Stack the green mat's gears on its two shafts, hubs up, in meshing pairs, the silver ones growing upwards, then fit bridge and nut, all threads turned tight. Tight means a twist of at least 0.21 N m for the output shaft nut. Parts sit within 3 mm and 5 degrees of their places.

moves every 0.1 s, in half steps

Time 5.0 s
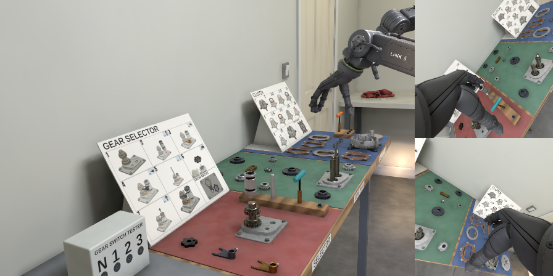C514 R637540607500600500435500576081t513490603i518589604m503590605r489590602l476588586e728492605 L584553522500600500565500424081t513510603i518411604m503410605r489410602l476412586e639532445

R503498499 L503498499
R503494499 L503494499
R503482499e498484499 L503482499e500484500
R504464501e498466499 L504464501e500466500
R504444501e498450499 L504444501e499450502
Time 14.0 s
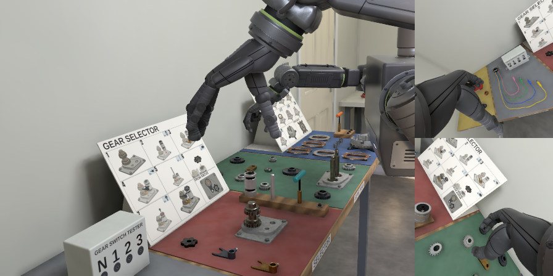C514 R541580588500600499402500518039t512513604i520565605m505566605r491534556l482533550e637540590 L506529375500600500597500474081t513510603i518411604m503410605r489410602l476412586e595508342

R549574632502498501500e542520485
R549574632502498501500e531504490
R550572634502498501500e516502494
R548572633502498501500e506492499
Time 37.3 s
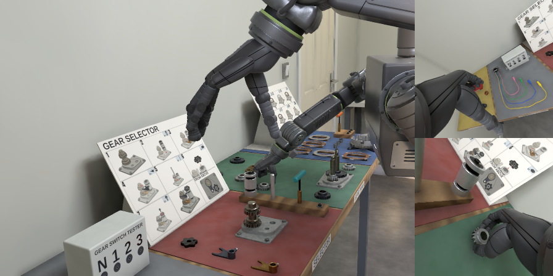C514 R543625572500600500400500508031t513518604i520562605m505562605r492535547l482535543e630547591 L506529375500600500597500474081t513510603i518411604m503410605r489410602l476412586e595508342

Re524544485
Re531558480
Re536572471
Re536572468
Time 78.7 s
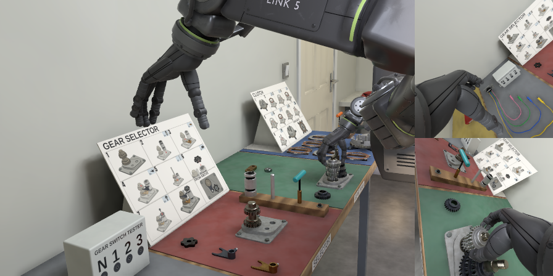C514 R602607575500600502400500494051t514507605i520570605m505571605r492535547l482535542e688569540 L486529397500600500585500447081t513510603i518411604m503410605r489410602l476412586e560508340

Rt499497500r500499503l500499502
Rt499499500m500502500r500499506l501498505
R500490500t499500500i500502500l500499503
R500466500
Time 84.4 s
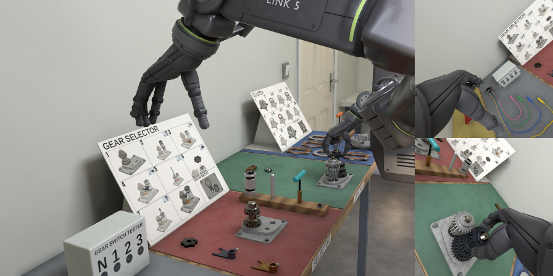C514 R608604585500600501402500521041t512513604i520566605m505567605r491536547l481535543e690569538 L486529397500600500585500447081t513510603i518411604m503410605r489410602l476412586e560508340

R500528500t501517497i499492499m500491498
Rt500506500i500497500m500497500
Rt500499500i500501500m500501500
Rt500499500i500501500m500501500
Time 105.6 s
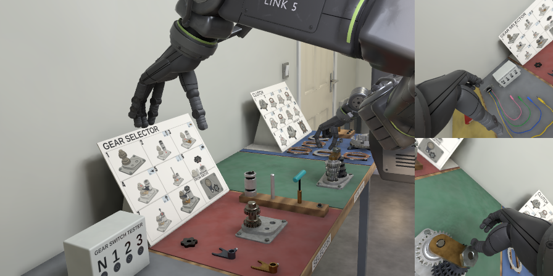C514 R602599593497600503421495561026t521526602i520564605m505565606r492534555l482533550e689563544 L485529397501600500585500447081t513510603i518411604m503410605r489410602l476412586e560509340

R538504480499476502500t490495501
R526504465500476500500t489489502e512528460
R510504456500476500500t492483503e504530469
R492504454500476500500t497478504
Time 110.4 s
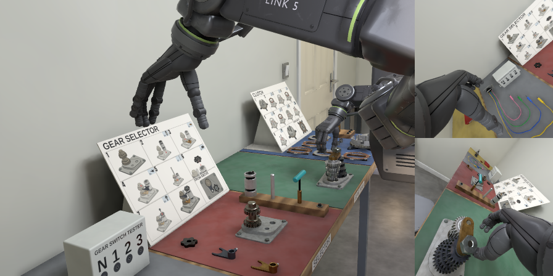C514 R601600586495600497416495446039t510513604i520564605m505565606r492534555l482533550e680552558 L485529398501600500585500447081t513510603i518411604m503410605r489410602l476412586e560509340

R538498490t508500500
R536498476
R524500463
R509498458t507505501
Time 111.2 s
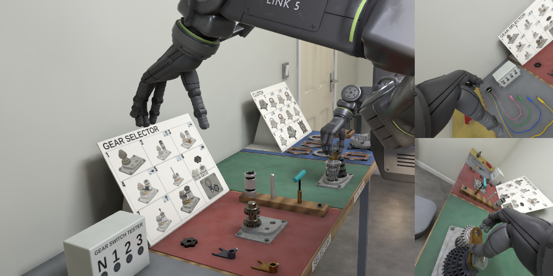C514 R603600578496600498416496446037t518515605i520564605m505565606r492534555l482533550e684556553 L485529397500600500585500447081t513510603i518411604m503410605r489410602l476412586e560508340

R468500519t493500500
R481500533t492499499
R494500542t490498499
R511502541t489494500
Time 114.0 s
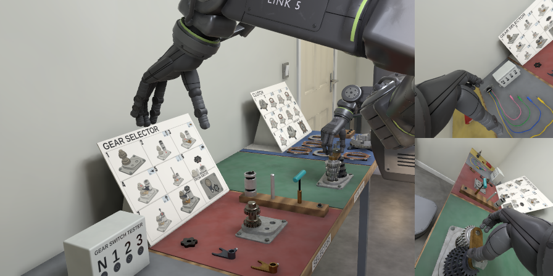C514 R603600578496600498416496446044t519508605i520564605m505565606r492534555l482533550e684555553 L486529397500600500585500447081t513510603i518411604m503410605r489410602l476412586e560508340

R468500519t497508500
R477500528t495506500
hold
R493502517t491499500
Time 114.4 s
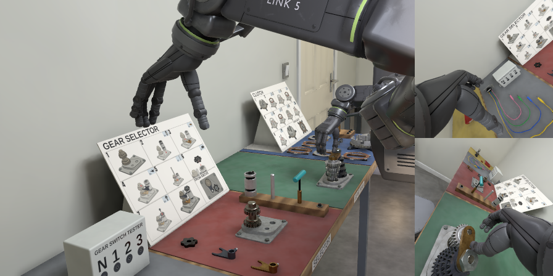C514 R599599581496600498416496446032t519520604i520564605m505565606r492534555l482533550e680552557 L485529397500600500585500447081t513510603i518411604m503410605r489410602l476412586e560508340

Rt490496500
Rt490494500
Rt492493500
Rt495492500
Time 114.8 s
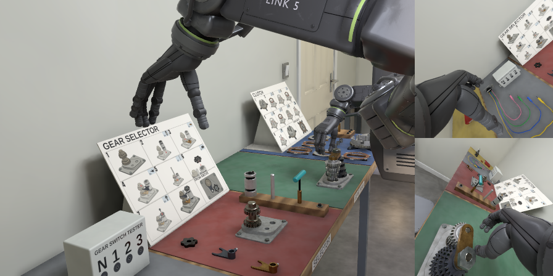C514 R598600582496600498416496446035t508517604i520564605m505565606r492534555l482533550e680552558 L485529397500600500585500447081t513510603i518411604m503410605r489410602l476412586e560508340

R507500507499498502500t499493500
R513500516499496502500t502494500
R522500524500492500500t503495501
R533500522500490500500t505495501
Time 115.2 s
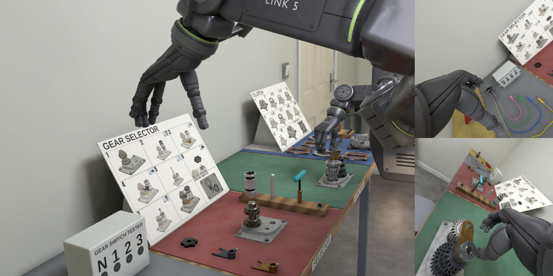C514 R600600584496600497417495445037t507515604i520564605m505565606r492534555l482533550e679551558 L485529397501600500585500447081t513510603i518411604m503410605r489410602l476412586e560508340

R541502511500490500500t506495501e512504489
R544502496500490500500t507495501
R539500478500490500500t507496501
R526498465500490500500t508499500
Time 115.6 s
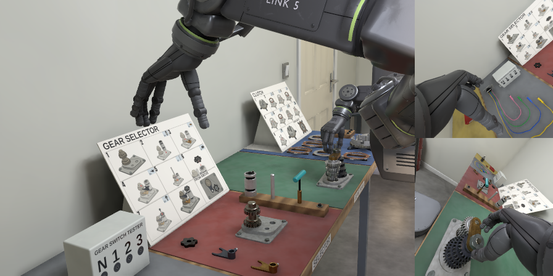C514 R606600585496600497420495440044t510508605i520564605m505565606r492534555l482533550e681553556 L485529398500600500585500447081t513510603i518411604m503410605r489410602l476412586e560508340

R508498460500490500500t506503500
R491498460500490500500t500504500
R477500470500490500500t498506500
R467500485500490500500t497505500
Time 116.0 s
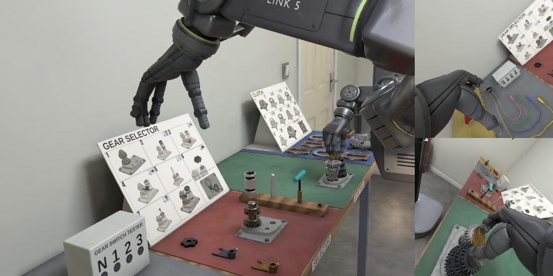C514 R605600578496600497424495435042t516510605i520564605m505565606r492534555l482533550e683554554 L486529397500600500585500447081t513510603i518411604m503410605r489410602l476412586e560508340

R464500500500490500500t496505500
R467498517500490500500t494506499
R476498529500490500500t491508499
R488498540500490500500t487510499
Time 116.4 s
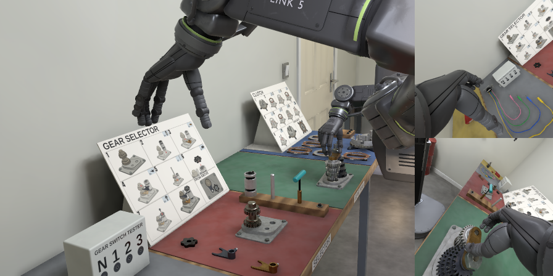C514 R602600579497600496426495432041t526511604i520564605m505565606r492534555l482533550e679550559 L486529397500600500585500447081t513510603i518411604m503410605r489410602l476412586e560508340

R504500541502488501500t484508499
R522500536502488501500t482498500e496486507
R536504522500488500500t486491501e508494496
R545502501500488500500t491486502e519498486
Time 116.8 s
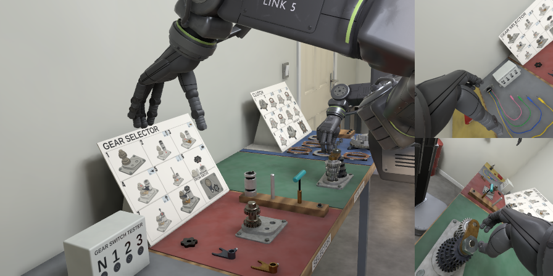C514 R603600584497600497431495428026t504526602i520564605m505565606r492534555l482533550e677548561 L485529397501600500585499447081t513510603i518411604m503410605r489410602l476412586e560508340

R543502483500490500500t497484502
R531500468500490500500t501485502
R512500460500492500500t506491502
R495500458t512497502
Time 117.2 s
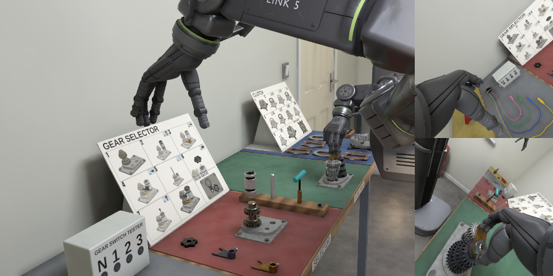C514 R608600580497600497435495424048t501504603i520564605m505565606r492534555l482533550e680549558 L486529398500600500585500447081t513510603i518411604m503410605r489410602l476412586e560508340

R485498461t513504501
R487496462t514510501
R499492468t514517501
R518490483t510521500e516498487
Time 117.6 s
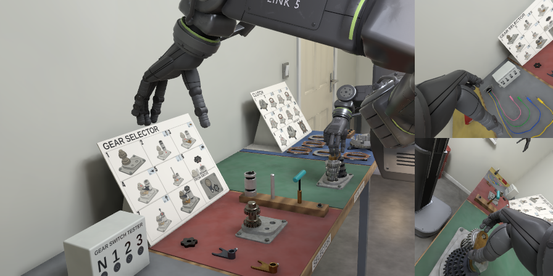C514 R606600577497600497435495424046t515506605i520564605m505565606r492534555l482533550e681551557 L486529398500600500585500447081t513510603i518411604m503410605r489410602l476412586e560508340

R529490510t502512499e511484495
R533494537t497503500e504468505
R520498552501498498500t496499501
R501500556505498496500t496498501
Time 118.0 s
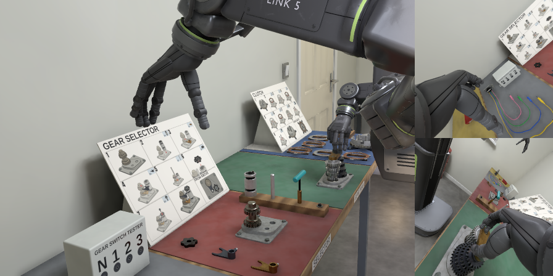C514 R610599579497600497435495424036t514516604i520564605m505565606r492534555l482533550e682547557 L486529397500600500585500447081t513510603i518411604m503410605r489410602l476412586e560508340

R487500549507500493500
R487500530t499499500
R493498514505500496500
hold
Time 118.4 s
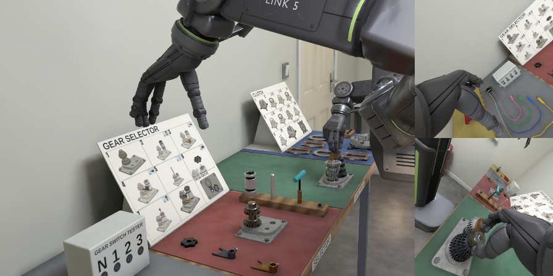C514 R609599586500600499436500424038t512514605i520564605m505565606r492534555l482533550e678544561 L485529397500600500585500447081t513510603i518411604m503410605r489410602l476412586e560508340

hold
hold
R500500500
R500500500500514500500
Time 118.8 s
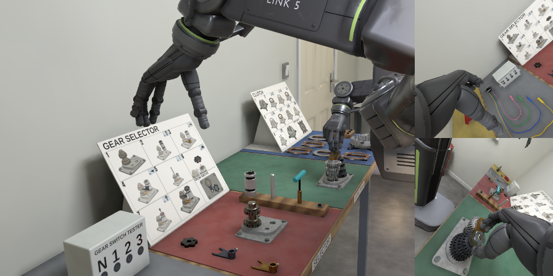C514 R609599586500600500436500424038t512514605i520564605m505565606r492534555l482533550e678544561 L486529397500600500585500447081t513510603i518411604m503410605r489410602l476412586e560508340

R501500498500542500500
R501502498500558500500t500502499m500499499
R501506498500548500500t501511498i500496500m500494499r500500499l500500499
R499508497t500502500i500500501m500499500r499500500l501500500
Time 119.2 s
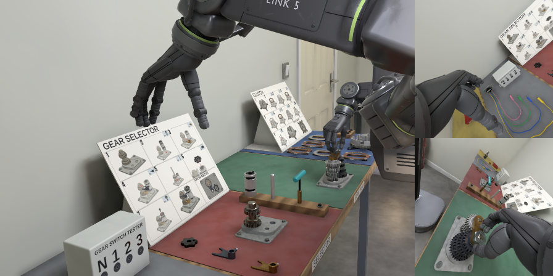C514 R609599586501600500419500441030t513519604i520562605m505562605r492534555l482533550e682547557 L486529397500600500585500447081t513510603i518411604m503410605r489410602l476412586e560508340

Rt501511499i500495500m500495499r500500499l500500499
Rt500496501i500501500m500501500r500500501l500500501
hold
Rt499496501i500496500m500497501
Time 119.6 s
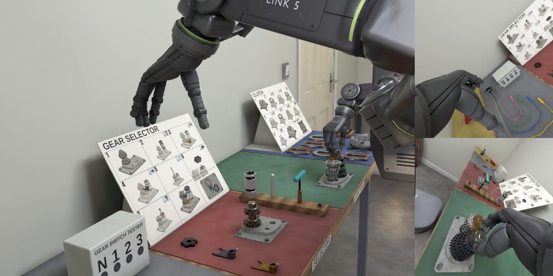C514 R608600586500600500417500444032t513518604i520562605m505562605r492534556l482533550e683548556 L485529397500600500585500447081t513510603i518411604m503410605r489410602l476412586e560508340

Ri500494500m500494500
Rt500502500i500495500m500498500
Rt501512498i500497499m500497499r500500499l500500499
Rt502525492i499491497m500491496r500500497l501500498
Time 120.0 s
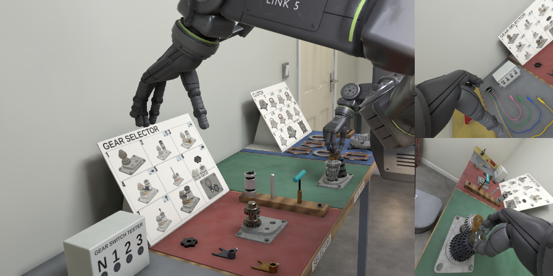C514 R608600586500600500417500444024t513521604i520558605m505558605r492534555l482533550e683548556 L485529397500600500585500447081t513510603i518411604m503410605r489410602l476412586e560508340

Rt504535485i498485495m499485494
Rt504535483i498482494m499484493l501500498
Rt504535482i498481493m499482492r500500498l501500498
Rt504535483i497480493r500500498
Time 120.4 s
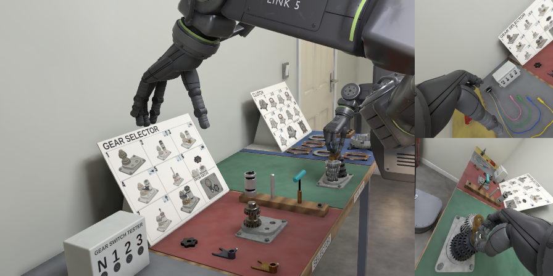C514 R609600586500600500417500443020t512524604i521556605m504557604r492534552l483533548e683548556 L486529397500600500585500447081t513510603i518411604m503410605r489410602l476412586e560508340

Rr500500498l500500498
R499498502502490501500i496483494r500500498l500500498
R499498502502466501500
R499498502500446500500t506535482r500500498l500500498
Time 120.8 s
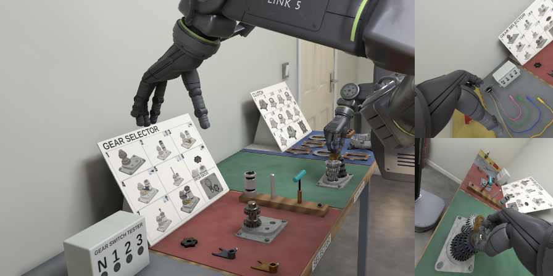C514 R609600586500600500423500436019t513524604i520556605m503557604r492533550l482533545e682548557 L486529397500600500585500447081t513510603i518411604m503410605r489410602l476412586e560508340

R499498502500436500500
R499498502500434500500e453446545
R497498501500450500500t502534482r500501498l500501499
Rt500533483i498481493
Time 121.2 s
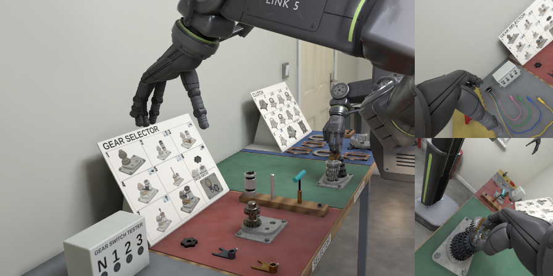C514 R609600586500600500446500416018t518526604i519556605m503556604r492534548l482533544e676541563 L485529397500600500585500447081t513510603i518411604m503410605r489410602l476412586e560508340

R499498497500512500500t497531485i498482494
R501498498500552500500m502485493r500501499l500501499e539538466
R501498498500584500500t496533483i498482493m501484493e561568442
R499498497500602500500t495528487i498485495m501486494
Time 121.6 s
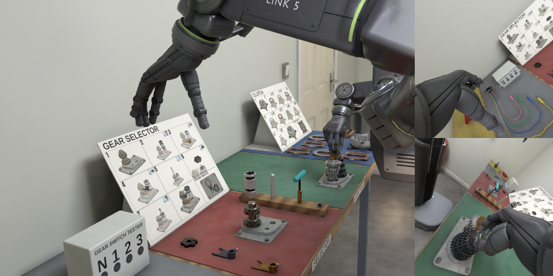C514 R609600586501600500432501427018t515526604i520556605m504557605r492535547l482535543e679544560 L485529397500600500585500447081t513510603i518411604m503410605r489410602l476412586e560508340

R498498499499608502500t497526488i498486495r499501499e561580423
R497498501501612503500t501530486i497486495m501482492e552584419
R495498504501612503500t506533483i497485494m500479490e543582418
R494498506502612501500r500501500e531582422
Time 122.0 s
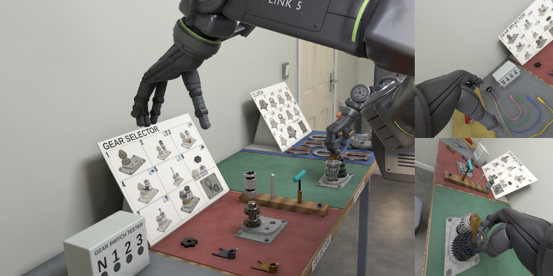C514 R609600585501600500401501483018t505526603i521552604m508559605r491536547l482535543e688557548 L486529397500600500585500447081t513510603i518411604m503410605r489410602l476412586e560508340

R496498507501586503500t511533484m497479491e517560442
R496498509501556503500i496488495
Rt516532485i496490496
Rt517531486i497492497m497479491
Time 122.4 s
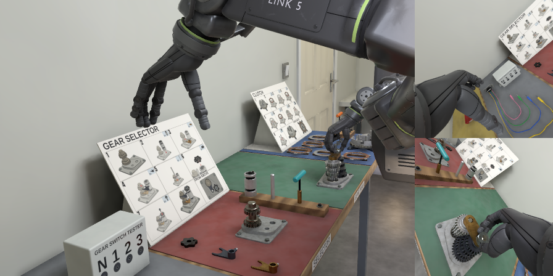C514 R609600584500600499401500512017t502526603i521551604m506559605r491536547l482535543e690564540 L486529396500600500585500447081t513510603i518411604m503410605r489410602l476412586e560508340

Rt518530487m498480491
Rt518529487i497493497m498481492
Rt518528488m499481492
R499498512501522498500t518528488
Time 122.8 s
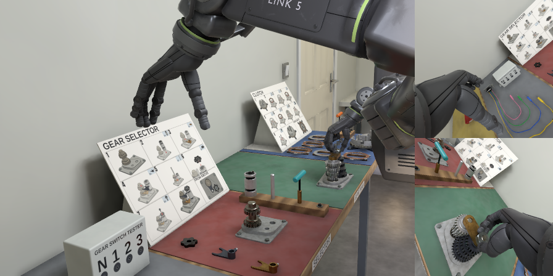C514 R609600584500600499401500513018t506524603i521551604m506559605r491536547l482535543e690564540 L486529396500600500585500447081t513510603i518411604m503410605r489410602l476412586e560508340

R499498512501546498500
R499498512503550499500t517529487
R498498513502538501500
R500498514t518530486i497492497m497479491
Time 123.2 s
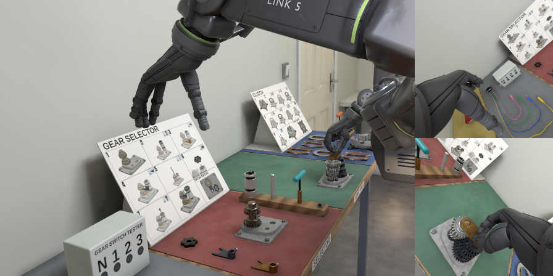C514 R608600584500600500406500533000t523541598i520549603m506557605r491536547l482535543e691565538 L485529396500600500585500447081t513510603i518411604m503410605r489410602l476412586e560508340

Rt497524487i498491496m498482492
Rt493508496i498492497m499486494
Rt494508496i499489496m500487495
R511500495t496506498i499488497m499490497
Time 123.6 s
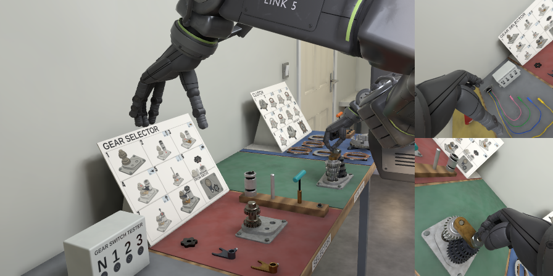C514 R607600587499600500407499536000t519547596i520552604m506551603r491536547l482535543e691566538 L485529398501600500585499447081t513510603i518411604m503410605r489410602l476412586e560508340

R509494494t496499501i499492498m499494498r500499501l500500501
R509486494t495483507i499502500m500504501r500499504l501498502
R508476496t495470508i500511501m501512502r500498507l501499504
R508470496t496469507i500512501m501513502r500499504l501499506
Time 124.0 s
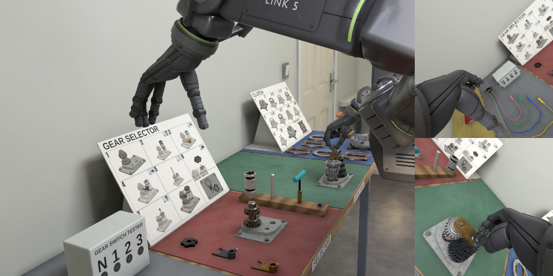C514 R608597586499600500407499536016t514530603i520558605m505558605r492534552l482533546e691566538 L485529397500600500585500447081t513510603i518411604m503410605r489410602l476412586e560508340

R506478499t497470504m500510501
Rt499488501i500504500r500500502
R499496502t500498500
hold
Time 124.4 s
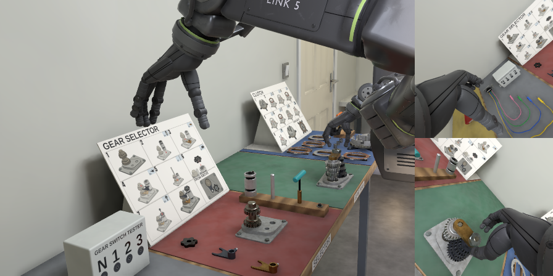C514 R608595586500600500407500536040t513512605i520565606m505565606r492534554l482533550e691565538 L485529397500600500585500447081t513510603i518411604m503410605r489410602l476412586e560508340

Rr500500501
R501502498t500501500
R501508498
R501514498r500500501
R500518500
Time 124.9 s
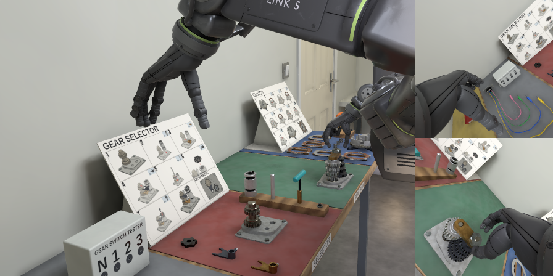C514 R608596586500600500407500536039t513514605i520565606m505565606r492534555l482533550e691565538 L486529397500600500585500447081t513510603i518411604m503410605r489410602l476412586e560508340

R500518500
R502514501
hold
hold
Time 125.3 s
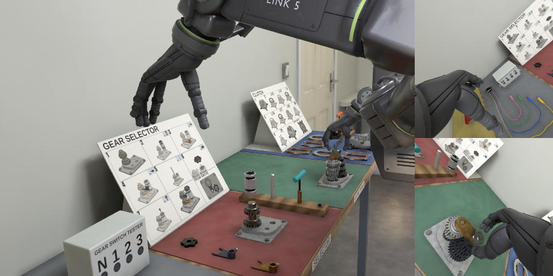C514 R608599586500600500407500536039t513514605i520565606m505565606r492534555l482533550e691566538 L486529397500600500585500447081t513510603i518411604m503410605r489410602l476412586e560508340

hold
hold
R501500498500474500500
R501500498500446500500
R500500500500424500500
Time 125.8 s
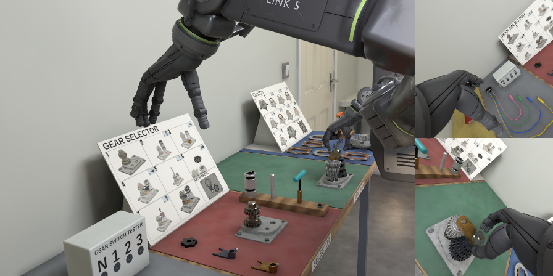C514 R609599586500600500404500527039t513514605i520565606m505565606r492534555l482533550e691565539 L486529397500600500585500447081t513510603i518411604m503410605r489410602l476412586e560508340

R499500502500420500500t500502500i500498500m500498500
R499504502500438500500t500508499i500496499m500496499r500500499
R500506500t500502500i500498500m500498500r500499500
R501506498
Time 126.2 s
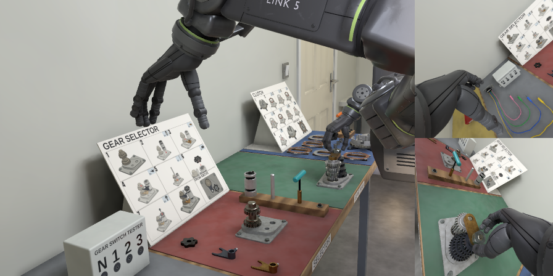C514 R608599586500600500400500491031t513518604i520562605m505562605r492534555l482533550e688563544 L485529397500600500585500447081t513510603i518411604m503410605r489410602l476412586e560508340

hold
R501502498
Rt500502500i500497500m500497500
Rt500508500i500494500m500495500
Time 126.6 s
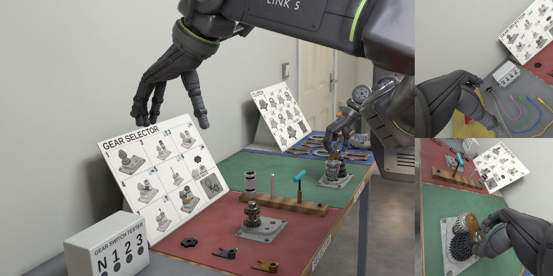C514 R608600586500600500401500489033t513516605i520562606m505562605r492533555l482533550e688562545 L486529397500600500585500447081t513510603i518411604m503410605r489410602l476412586e560508340

Rt500510500m500495500
Rt500505500i500494500m500495500
Rt500501499i500498499m500499499
Rt501515495i499491497m500493497r500501499
Rt503529488i498485495m499486494r500500498l500500498
Rt505538481i498480493m499482492r500500497
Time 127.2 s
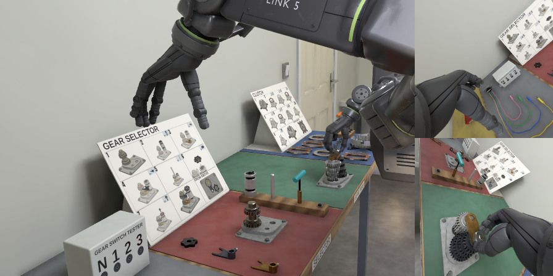C514 R608600586500600500401500489022t513523604i520557605m505557605r492534555l482533549e688563545 L485529397500600500585500447081t513510603i518411604m503410605r489410602l476412586e560508340

hold
Ri497480493r500500498l501500498
R500498500500504500500m499482492r500500498
R500498500500528500500r500500498l500500498
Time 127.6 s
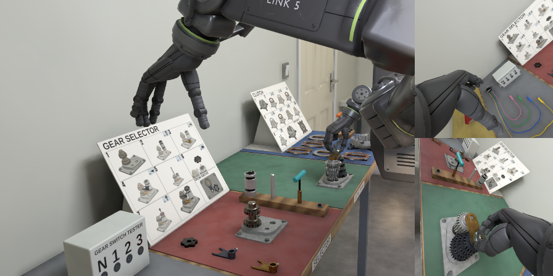C514 R608600586500600500400500490021t512524604i519557605m504557605r492533551l483533546e688563545 L486529397500600500585500447081t513510603i518411604m503410605r489410602l476412586e560508340

R500498500500554500500
R500498500502576501500m501482492r500500498l500500498e523510462
R501498498502586501500e517526456
R499498497502590501500e507542457
